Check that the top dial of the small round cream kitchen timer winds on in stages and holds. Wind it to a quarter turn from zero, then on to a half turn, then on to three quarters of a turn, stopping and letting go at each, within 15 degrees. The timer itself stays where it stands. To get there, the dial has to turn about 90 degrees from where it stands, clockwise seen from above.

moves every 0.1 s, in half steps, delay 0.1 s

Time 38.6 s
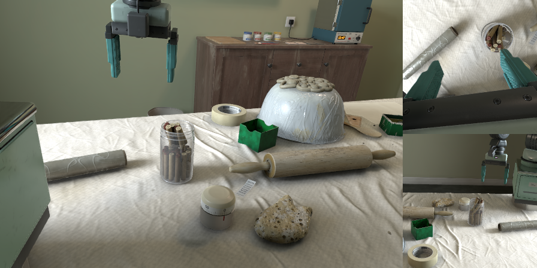C525 R475539394497599514600503499094e444419342

hold
R504500495501494498500
R511500489504484495500
R525502479505470491500
R536508467505456484500
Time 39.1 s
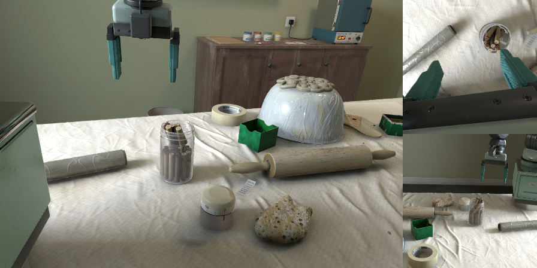C525 R477539391499599516599500510094e446419340

R545514459506444479500
R550520453504438475500
R551528451500436474500
R552536450498432473500
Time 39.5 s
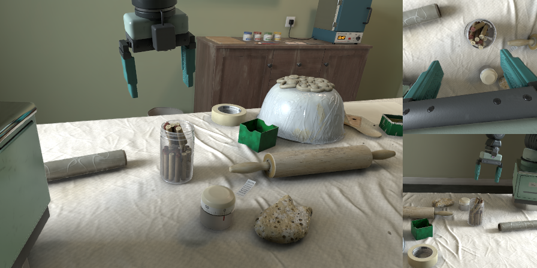C525 R487543382508598520585483551094e453419335

R552544450495434473500
R551548448491436473500
R551558448488434473500
R550564450486436476500
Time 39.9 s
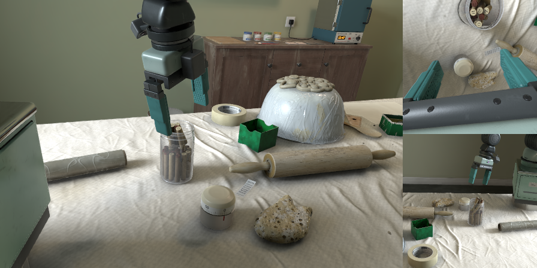C525 R498554372516596521547474584094e465423334

R551572448482436478500
R546572452480442480500
R535562462484452485500
R528548471486466489500
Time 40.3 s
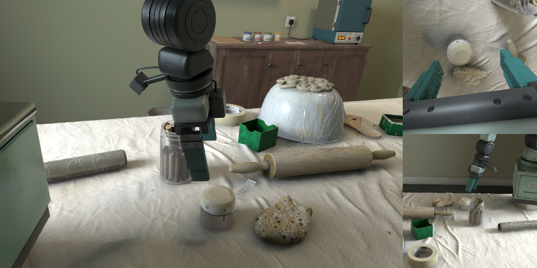C525 R508568362522596517504482598094e477433340

R516526482492482494500
R505510494497492498500
hold
hold
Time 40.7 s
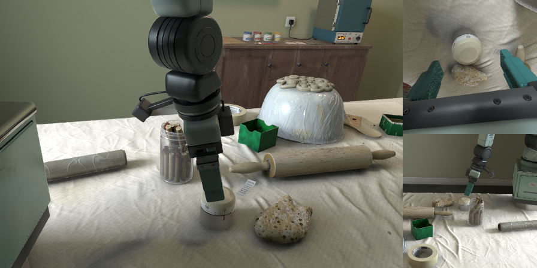C525 R510572360523596516495485599094e479436343

R503500500499502502500
R507508501495500506500
R510516503491500511500
R513526503489500517500
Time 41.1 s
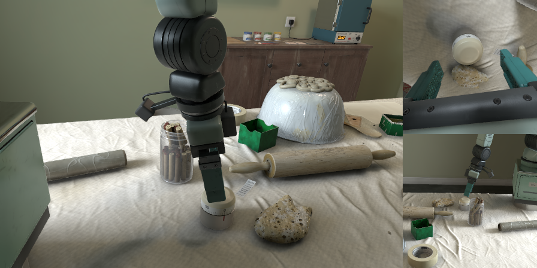C525 R511573360519597512496488599094e481438342

R512534501487500520500
R509538502485500522500
R505540504487500520500
R502534501490500515500
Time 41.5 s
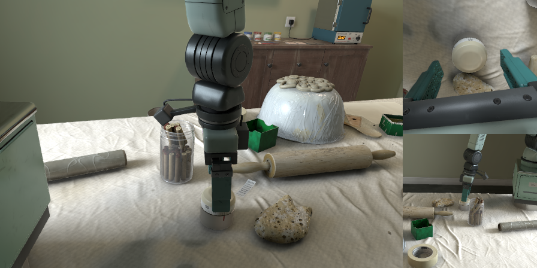C525 R513581361504600503497498600094e489446341

R501528498495500509500
R500516500498500503500
R500510500
R500502500500500500500
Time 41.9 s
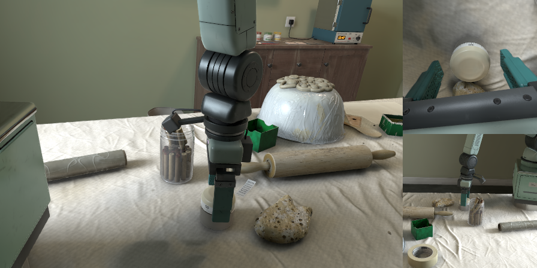C525 R513585360500600500497500600094e492450342

R500500500
hold
R500500500500500500460
R500500500500500500460
R500500500500500500460
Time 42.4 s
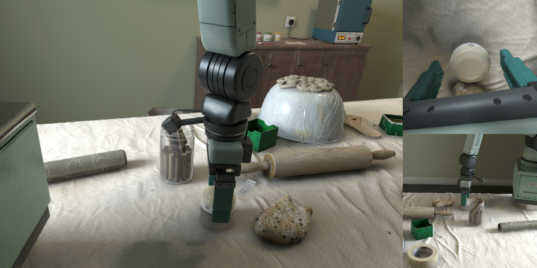C525 R513585360500600500497500600091e492450342

R500500500500500500460
R500500500500500500460
R500500500500500500490
R500502500500500500490
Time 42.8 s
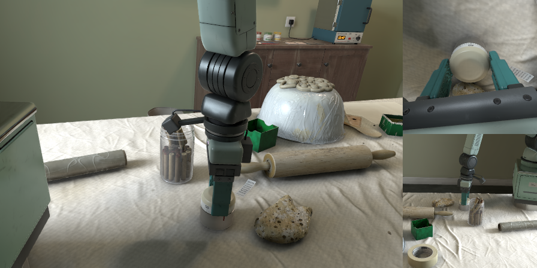C525 R513585360500600500497500600061e492450342

R497512498500500500490
R495524496
R494526495
hold
hold
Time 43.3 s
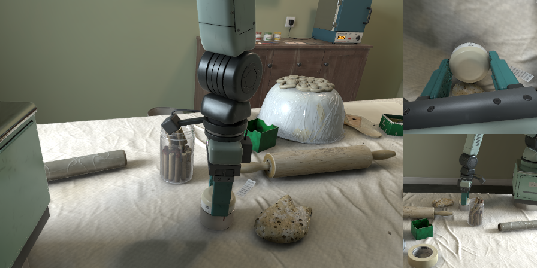C525 R513585360501600500497500600061e492450342

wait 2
R494526495499514502500
R494526495499532502500
R494526495499556502500
R494526495500576503500
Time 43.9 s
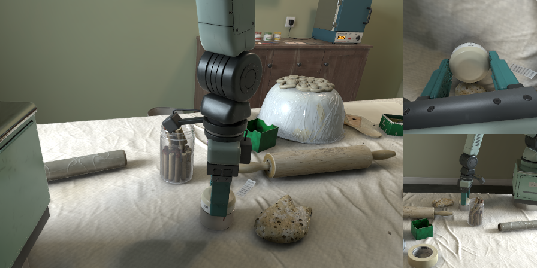C525 R513585360501600500512500599061e491450344

R494526495500592503500
R494526495499598502500
R494526495499600502500
R494526495499598502500e504520518
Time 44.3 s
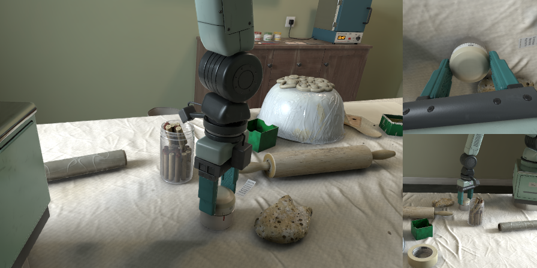C525 R513585360501600500570499572061e488450348

R494526495499596502500e505520517
R494526495499590502500e502520520
R494526495499568502500e502520520
R494524495499546502500e504518514
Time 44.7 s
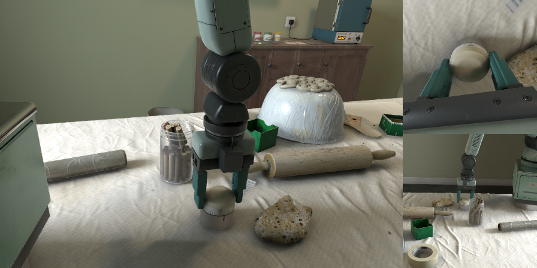C525 R513585360501600500599499516061e487450350

R497512498499524502500e501510508
R498502499499510502500e498502506
R500500500e498500503
R500500500500500500533e499500502
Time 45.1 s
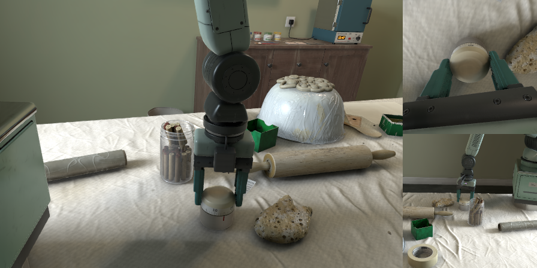C525 R513585360500600500600500500061e486450351

R500500500500500500500
hold
hold
hold
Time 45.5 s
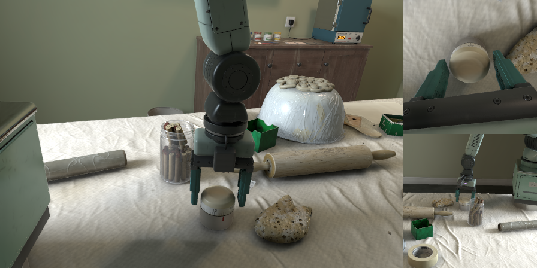C525 R513585360500600500600500500087e486450352

hold
hold
R500500500500494500500
R500500500500488500500
R500500500500478500500
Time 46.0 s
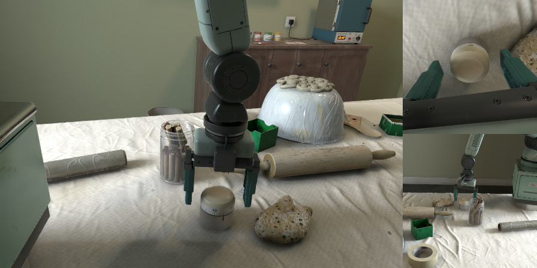C525 R513585360500600500600500503094e486450351

R500498500500470500500
R500498500500464500500
R500500500500462500500
R500500500500462500500
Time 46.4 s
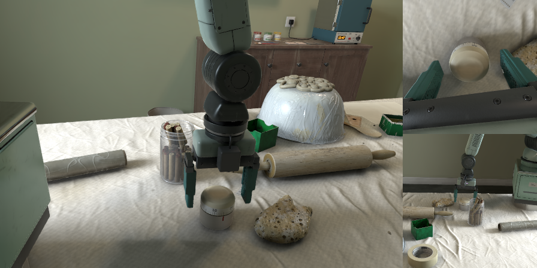C525 R513585360500600500597500525094e487450350

R500500500500462500500
R500500500500462500500
R500500500500466500500
R500500500500474500500
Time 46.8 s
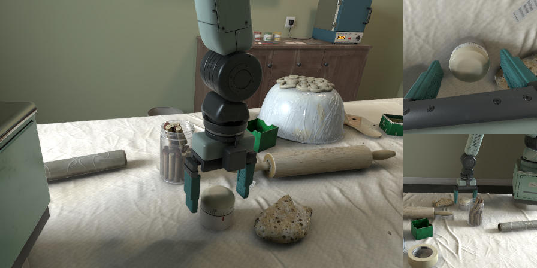C525 R513585360500600500586500551094e488450348

R500500500500484500500
R500500500500492500500
hold
hold
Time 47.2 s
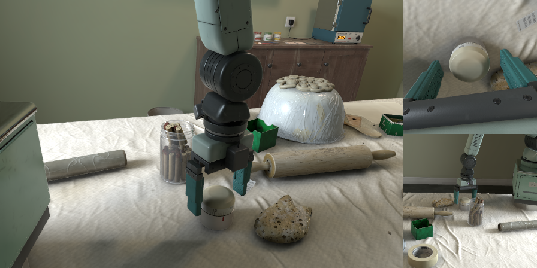C525 R513585360500600500580500560094e488450348

R500500500500500500460
R500500500500500500460
R500500500500500500460
R500500500500502500460
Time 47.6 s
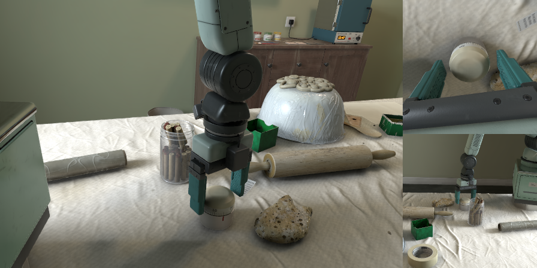C525 R513585360500600500580500560069e488450348

R500500500500502500460
R502500501500500500490
R500502500500500500490
R497514498500500500490
R495524496500502500500
R494526495500514500500
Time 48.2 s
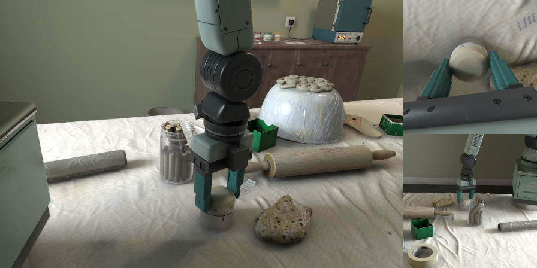C525 R513585360500600500581500559061e488450348

R494526495500530500500
R494526495500556500500
R494526495500578500500
R494526495500590500500
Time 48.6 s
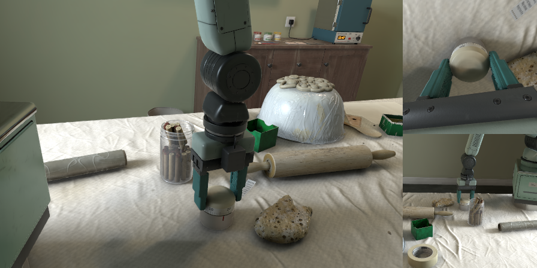C525 R513585360500600500596500527061e487450350

R494526495500598500500
R494526495500602500500
R494526495499602502500
R494526495499598502500
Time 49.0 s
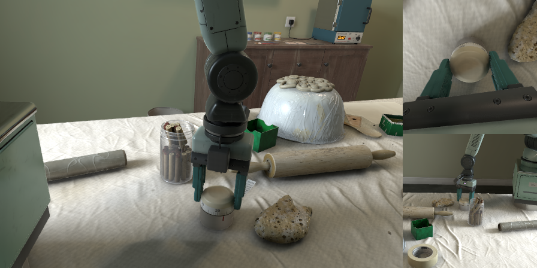C525 R513585360501600500591499458061e484450355

R494526495499588502500
R494526495499570502500e506522515
R494524495499548502500e508520509
R497514498499524502500
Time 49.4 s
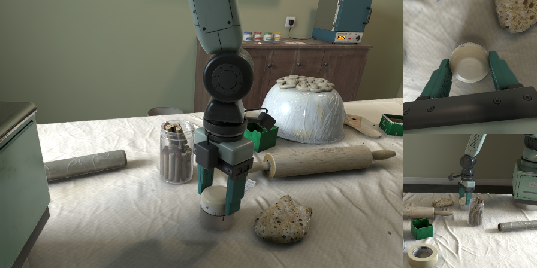C525 R513585360501600500559500420061e481451358

R498502499
R500500500
R500500500499502502533
hold
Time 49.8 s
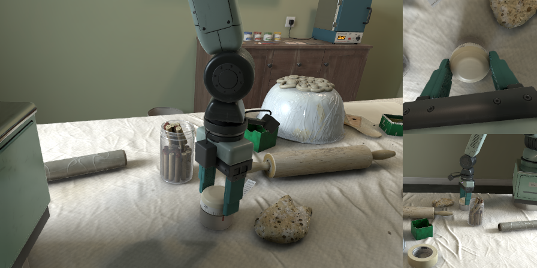C525 R513585360500600500556500417061e480452359

hold
hold
hold
hold
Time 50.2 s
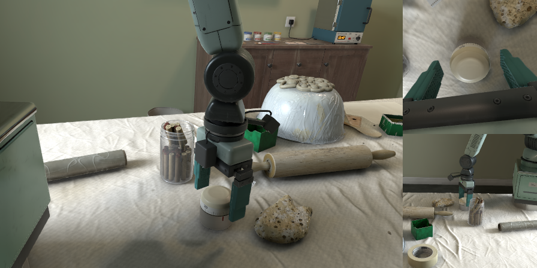C525 R513585360500600500556500417094e480452359

R500500500500498500500
R500500500500486500500
R500500500500470500500
R500498500500448500500
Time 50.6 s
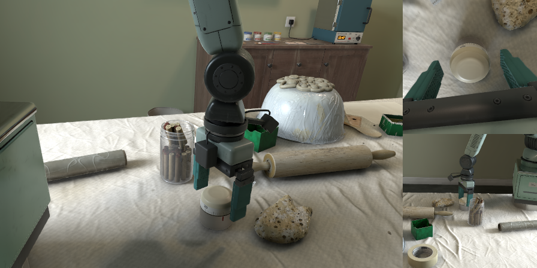C525 R513585360500600500564500423094e481452359

R500500500500428500500
R500500500500416500500
R500500500500410500500
R500500500502406501500
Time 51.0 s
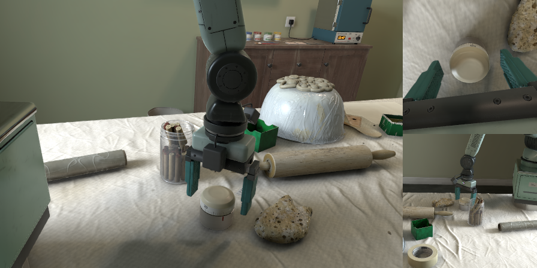C525 R513585360500600500596500471094e484450354

R500500500500406500500
R500500500500410500500
R500500500500418500500
R501500498500438500500
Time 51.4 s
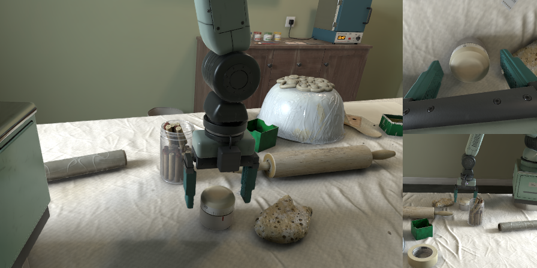C525 R513585360500600500594500535094e487450350

R500500500500458500500
R499500502500480500500
hold
hold
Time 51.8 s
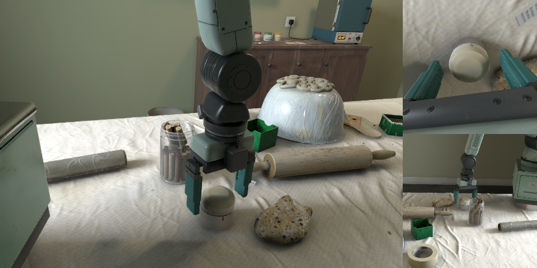C525 R513585361500600500585500553094e488450349

hold
R500500500500500500460
R500500500500500500460
R500500500500500500460
hold
R500500500500500500460
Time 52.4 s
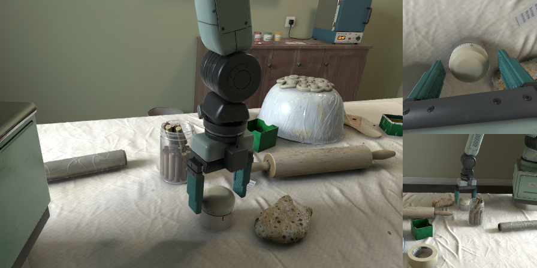C525 R513585361500600500585500553072e488450349

R500500500500500500460
R500500500500500500490
R500500500500500500490
R498506499500500500490
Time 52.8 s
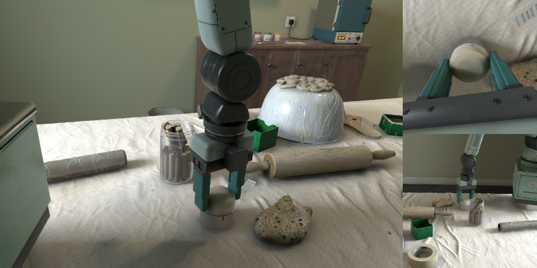C525 R513585360500600500585500553061e488450349

R495518496
R494526495500508500500
R494526495500522500500
R494526495500542500500
R494526495499564502500
R494526495499582502500
